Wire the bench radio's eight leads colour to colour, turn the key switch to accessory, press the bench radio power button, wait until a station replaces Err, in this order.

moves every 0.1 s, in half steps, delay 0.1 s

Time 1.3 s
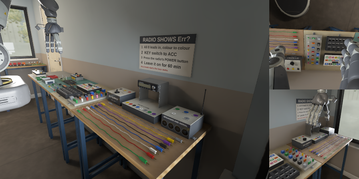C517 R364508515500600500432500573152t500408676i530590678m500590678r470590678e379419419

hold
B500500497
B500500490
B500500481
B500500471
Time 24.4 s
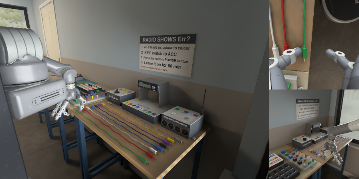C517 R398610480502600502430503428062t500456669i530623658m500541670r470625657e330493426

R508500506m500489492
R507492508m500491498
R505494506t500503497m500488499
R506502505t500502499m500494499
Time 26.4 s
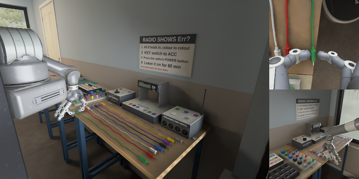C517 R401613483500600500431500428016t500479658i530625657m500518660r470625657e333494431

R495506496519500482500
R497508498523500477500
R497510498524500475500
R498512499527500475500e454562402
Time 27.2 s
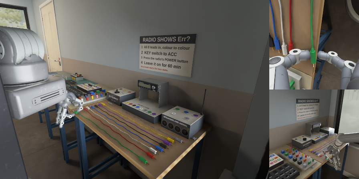C517 R401615483529591530437542434015t500480656i530625657m500518660r470625657e316511399

R500506500
hold
Rt500498502m500499500
Rm500496500
Rt500498501
Rt500499501m500496500
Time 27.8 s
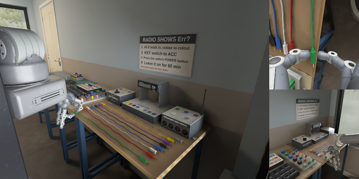C517 R401615483529590531437543435015t500479657i530625657m500517660r470625657e316511399

Rm500496500
Rm500496500
Rm500496500
Rm500499500
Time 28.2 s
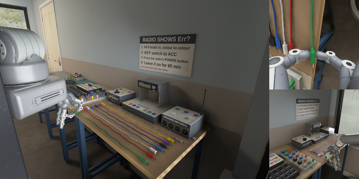C517 R401615483529590531437543435010t500479656i530625657m500512660r470625657e316511399

Rt500502500i500498502m500497498r500498502
Rt500504499i500494505m500494496r500494505
Rt500505499i500493506m500492495r500493506
R501498498497502500500i500493506r500492506
R501486496497504500500t500506499i500492506m500491495r500492506
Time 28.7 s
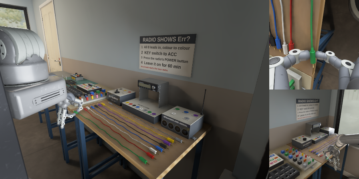C517 R401615483529591531437542435009t500479656i530619662m500511659r470619662e316510399

R504478488494518505500i500492506m500491496r500492506
R509478474485538513500i500492506r500492505
R517482465478556519500i500492505r500492505e534422581
R523484460471566521500t500505498i500494504r500492505e547432594
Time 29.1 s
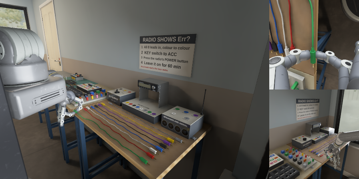C517 R402611479529593521426535443008t500480657i530611668m500511660r470611668e318501405

R524486455470570523500i500497501r500492505e561438602
R525490454470570523500i500497502r500493504e572446603
R527498445469572524500e584458604
R530510435469572524500i500495503e595472606
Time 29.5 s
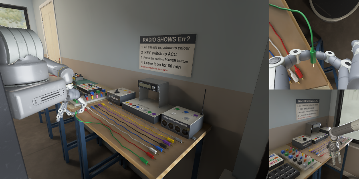C517 R407608467512598485401511490008t500480657i530605672m500511660r470600674e335485431

R531522430470570523500i500498501r500498501e603490602
R529528429470568523500e616504599
R525530448474560521500i500499500e610514584
R519528475482546517500e593522563
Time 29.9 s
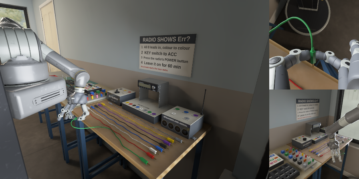C517 R412613452482592465409498540008t500480657i530602674m500511660r470598675e358485451

R510520493490526510500e564516539
R504508498495510504500i500497501r500499500e526506515
hold
Ri500496501r500499500
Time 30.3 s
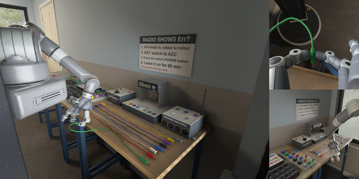C517 R414617450471588463417496556008t500480657i530599675m500511660r470597676e366487456

Ri500496501r500498501
R505500504
R510500510
R510492513508500499500
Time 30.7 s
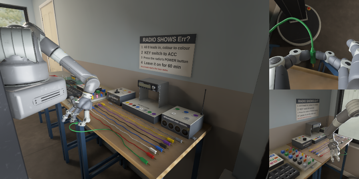C517 R415617451471588463417496556008t500480657i530594676m500511660r470595676e367487457

R507484513517502498500
R506480512522504494500
R509480512525504494500
R510482513524504495500
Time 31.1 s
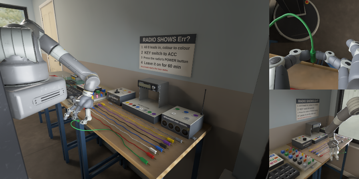C517 R416613454473593476418491556008t500480657i530594676m500511660r470595676e365481454

R511484516524502495500e489480489
R513488515524502495500
R513490513524502495500
R513494513524502495500
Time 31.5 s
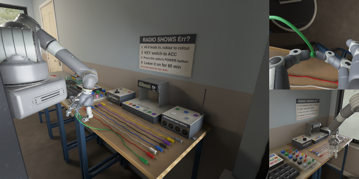C517 R419611457475596491418484556008t500480657i530594676m500511660r470595677e363477453

R512496514524500495500
R510500513524500495500
R509502512524502495500e497504500
R507500508518500496500
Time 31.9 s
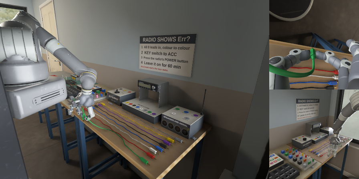C517 R421610461479597511418476552008t500480657i530594676m500511660r470595677e364476453

R505496504507500498500
R504484501501500498500
R507468498501498498500
R527448498504494498500
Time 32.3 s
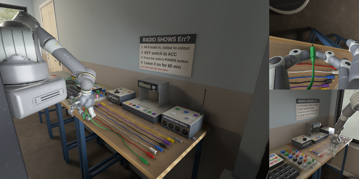C517 R422608462480597517418475551008t500480657i530594676m500511660r470595677e363475452

R552432497506488495500e518468496
R573420500509484492500e524470498
R583414500509482492500e533468503
R587414501512480491500e544470508
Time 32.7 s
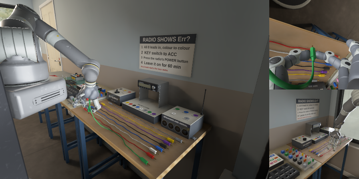C517 R435591462483596521412476541008t500480657i530594676m500511660r470595677e369465451

R593420501512480491500e551476512
R600436501510480490500e565488520
R611456499510482490500e584500529
R621470500510482490500e601510532
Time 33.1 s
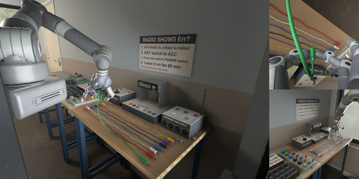C517 R453577462486595526406479526008t500480657i530594676m500511660r470595677e378462454

R624478499512480491500e608514530
R624480499513480490500e611514522
R624480499511482489500e611512512
R622480498511482489500e609512505
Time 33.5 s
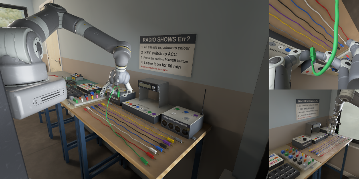C517 R480571462487594532402483510008t500480657i530594676m500511660r470595677e402464460

R621482500513482490500e610514498
R620494501510484490500e609520493
R616510506508490493500e604528489
R598534510505494496500e590542491
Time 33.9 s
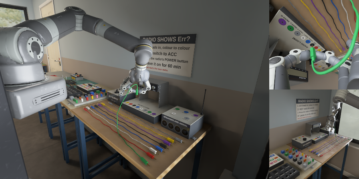C517 R511568462489592539401491494008t500480657i530594676m500511660r470595677e433469459

R574558512
R547574511
R520578507
R504568505t500506498m500490495
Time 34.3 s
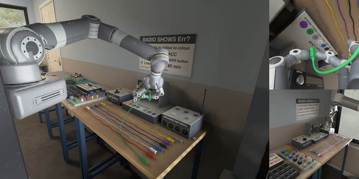C517 R526579464488591540401491491008t500480657i530594676m500511660r470595677e445478458

R499552504
R499530502e498526506
R499512502
hold
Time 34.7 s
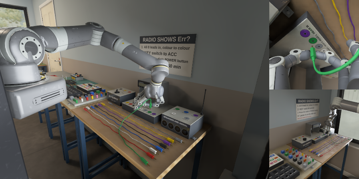C517 R526591465489591540401492492007t500481657i530594676m500511660r470595677e447486459

hold
hold
hold
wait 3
R497502500477498500500
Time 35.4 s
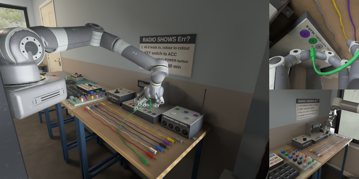C517 R526591465489591540401492492008t500481657i530594676m500511660r470595677e447486459

R496504502459498501500
R497506508466498499500
R499510504481500498500
R500510497
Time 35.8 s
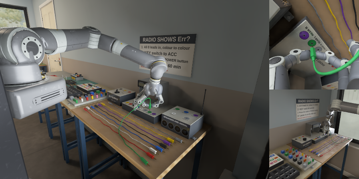C517 R526592465489597520401490492008t500480657i530594676m500511660r470595677e442490461

R501510498
R500510500
R500510500
hold
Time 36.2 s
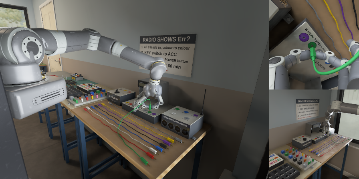C517 R526595465489598518401490493008t500480657i530594676m500511660r470595677e441492462

hold
hold
hold
R500506500
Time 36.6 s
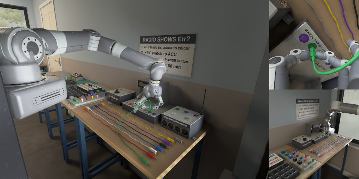C517 R526595465489598518401490493008t500480657i530594676m500511660r470595677e441493462

R500514500t500511494i500505498m500482489r500504498
R500518500t500517490m500473481
R500518500t500520488i500503499m500470478r500502499
R498518499i500499501r500499500
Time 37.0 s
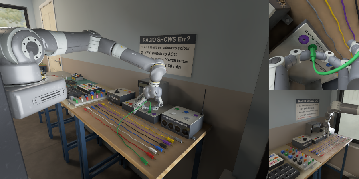C517 R526597465489598518401490493006t500481657i530598674m500511659r470598675e442494462

R498522499i500497501r500498501
R498526499i500497501r500498501
R498526499i500498501
hold
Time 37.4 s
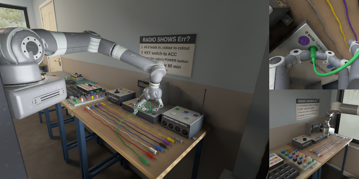C517 R526599465490598518401491493006t500482656i530595676m500511659r470596676e442495462

hold
hold
R497518498t500518490m500470480e503514500
R497510498t500511497i500507496m500481491r500507496e500508500
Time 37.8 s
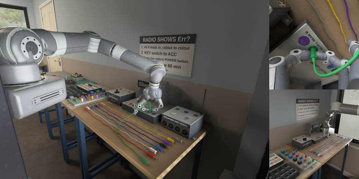C517 R526599465490598518401491493007t500482656i530595676m500512659r470596676e441496462

R497502498t500491509i500517491m500507507r500517491e500500500
R497494498t500478513i500523487m500527512r500521487e503496500
R498484496t500473512i500520487m500533512r500518488
R496472495i500514489r500512491
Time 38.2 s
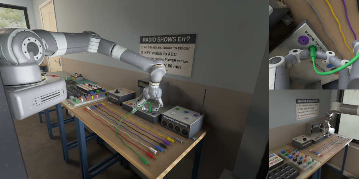C517 R526598465489598518401490493031t500472665i530614666m500526668r470613666e441494462

R493454490t500485503i500508493m500511502r500509492
R492434484t500495501
R487418475i500504496r500504497
R483410467499498502500t500502499r500503497e480448497
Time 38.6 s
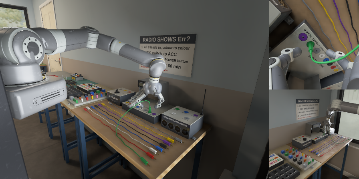C517 R524586462489598518401491493066t500453671i530622660m500543672r470620661e438484462

R485418453498494499500r500504496
R489436436497488498500i500504496r500502498
R496464414495480496500
R503490394494474495500
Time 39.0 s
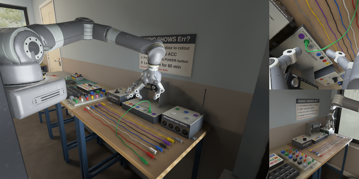C517 R521569450490598516401492486064t500455670i530622659m500543672r470625657e435477461

R505504385494472495500e523526500
R502510386494470495500e524536501
R492516388493470492500e523536500
R480520391493474492500e512540504
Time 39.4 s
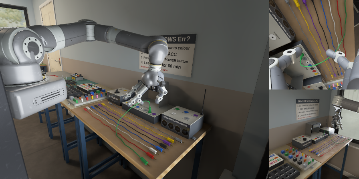C517 R521570424492599510407496465064t500456669i530622659m500543672r470625657e441483461

R463526396492476494500e506544505
R450534401494478495500e504552505
R443536403495478494500e502552504
R443536403495478494500e506554502
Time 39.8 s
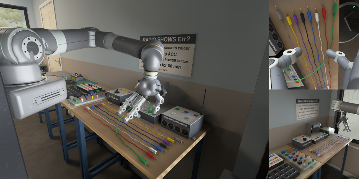C517 R514576404495600506414498450064t500456669i530622659m500543672r470625657e442491461

R447538404494480495500e517560498
R457544409494482498500e527560491
R480558421497484498500e541560483
R504566435497488498500e545562477
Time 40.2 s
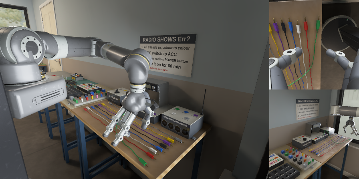C517 R503585383498600502423500437064t500456669i530622659m500543672r470625657e446503460

R521568453496492499500e539558475
R527560471498494499500e531544479
R518536486498498499500
R506510495
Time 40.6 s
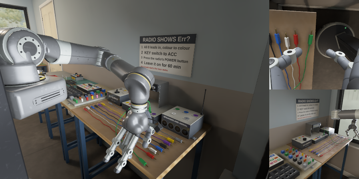C517 R506599372500600501428500431064t500456669i530622659m500543672r470625657e455515455

hold
hold
R490520493500514500500
R481540485500526500500
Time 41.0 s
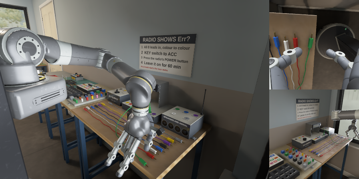C517 R507600371500600500428500431064t500456669i530622659m500543672r470625657e456516454

R486540489500518500500
R495532496498508499500
R494520498
R492510497500502500500
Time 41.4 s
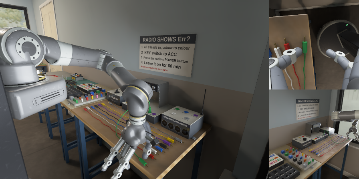C517 R504609369500600500419500441064t500456669i530622659m500543672r470625657e456519453

R498506499
R505508504
hold
Rt500499501
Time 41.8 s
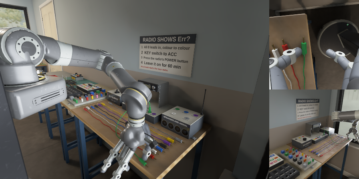C517 R504610369501600500419501442063t500457669i530622659m500543672r470625657e457519453

Rt500498502
R500506500499502502500
Rt500497502
Rt500500499i500503497m500495493
R503504502498498503500t500508493m500488488
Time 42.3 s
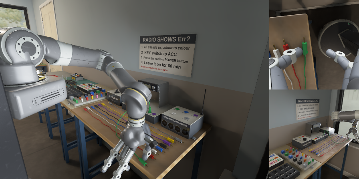C517 R504610369501600501418501442062t500457669i530622659m500543672r470625657e457519453

R506500505t500511489m500488489
R506496505499498502500m500490494
R506492505t500505494m500492498
R505498504500498500500t500503498m500489500
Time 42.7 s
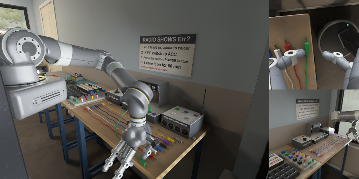C517 R505610370500600500419500441040t500467660i530621660m500530660r470625657e457519454

R505506504t500502500m500495500e496512499
R505508504t500503501m500495500e497514498
R505508504t500504501m500497500e500502500
R505508504t500507501m500497500e501502498
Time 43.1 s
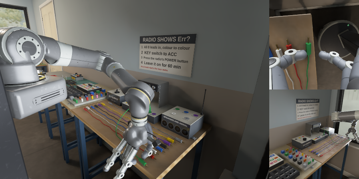C517 R506610371500600500419500441027t500470657i530621660m500521660r470625657e456520453

R505508504
R505508504t500500499
R505506504t500502499i500502498m500494498r500497502
R503506502i500500499m500493497r500494505
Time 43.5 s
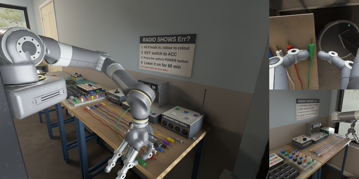C517 R507612372500600500419500441020t500476658i530621660m500519660r470625657e456521453

R503506502t500503499i500499500r500494505
R502502501t500504499i500499500m500496498
R500500500t500502502i500504497m500505503r500505496
Rt500502502i500506495m500506503
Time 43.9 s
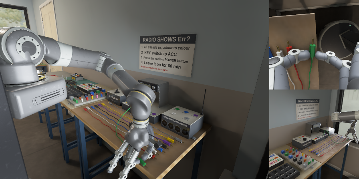C517 R508613372501600500419501441011t500478656i530615665m500512657r470619662e456521453

R498498499t500501502r500505496
R495500496i500505496
R494502495i500505496
R494502495505500494500i500505496
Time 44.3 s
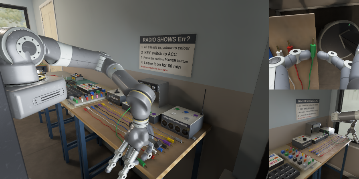C517 R507613372501600500419500441015t500480658i530619662m500518660r470625657e456521453

R495504496512500484500i500504496
R495508496517500478500
R497508498519500475500i500503497
R497510498522500471500i500505496
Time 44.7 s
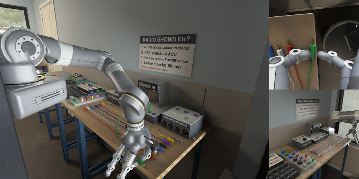C517 R507613371511599508420513441015t500480658i530621660m500518660r470625657e459519452

R497512498523500470500
R497510498518500476500i500503497
R498508499512500484500t500500501
hold
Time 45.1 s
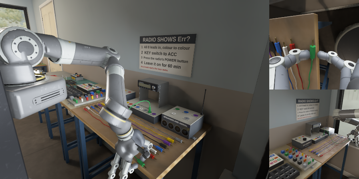C517 R507614372532592523427540445016t500479658i530625657m500518660r470625657e469515446

hold
Rt500502500
hold
Rt500501500m500496500
Rt500501500m500495500
Rt500501500m500495500
Rt500502499m500498499
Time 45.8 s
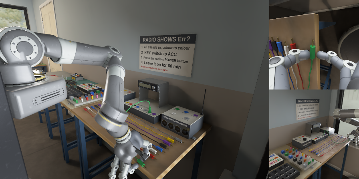C517 R507615372534591525427542446015t500478658i530625657m500516660r470625657e470515445

Rt500505498i500495504m500495497r500497503
Rt500507497i500493506m500491495r500493506
Ri500493506r500493506
Rt500503499i500492506m500495497r500492506e513480493
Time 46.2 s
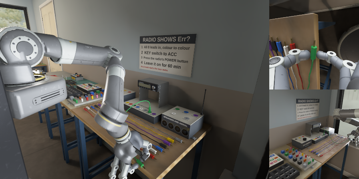C517 R507615371534591525427542446012t500480656i530620661m500515660r470621661e470515445

Rt500502500i500492506m500496498r500494505e528454483
Ri500492505r500495504e533444477
Rt500503500i500493505m500494497r500496503e533446473
R502502501500500500500i500494504m500493497r500499500
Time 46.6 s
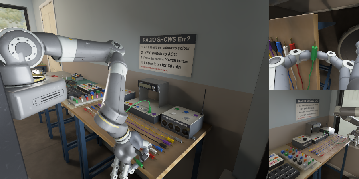C517 R507615371534591525427542446011t500480656i530612667m500514660r470615666e475507442

Rt500504499i500495503r500499500
Ri500495503m500492496r500497502e547418445
R502504501t500505499i500495503m500491496r500492505
Rt500506499i500494503m500490495r500492505
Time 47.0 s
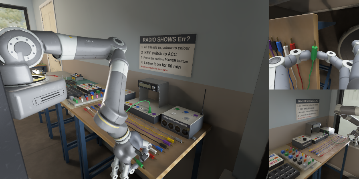C517 R507615371534591525427542446010t500481656i530604672m500514660r470611668e476504440

Rt500506498r500493504e568368411
R502502501i500495502m500489494r500494503e590326370
R502494501i500496502r500494503e556370404
R499484502498494503500i500496502m500490495r500494503
